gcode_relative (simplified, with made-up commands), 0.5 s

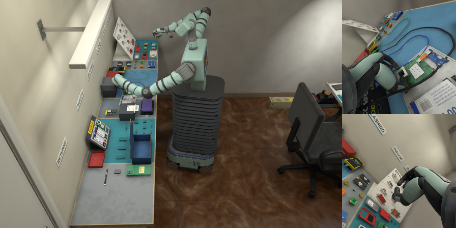R 428 -401 271, 56 -5 -83, 82 16 55, 0, tips 15 30 90, 15 49 92, 6 37 63. L 575 95 14, -6 0 -100, -15 99 1, 14, tips 14 -20 91, 15 -56 92, 6 -37 53. Base. Camera -163 1898 1450, 14 -73 -66, -98 -19 0

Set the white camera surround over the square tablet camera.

T1 G91 G1 X0.0 Y0.0 Z0.0 A0.0 B0.0 C0.0 S0.0
T2 G91 G1 X-1.1 Y-0.4 Z-6.1 A-0.5 B-0.4 C0.0 S0.0
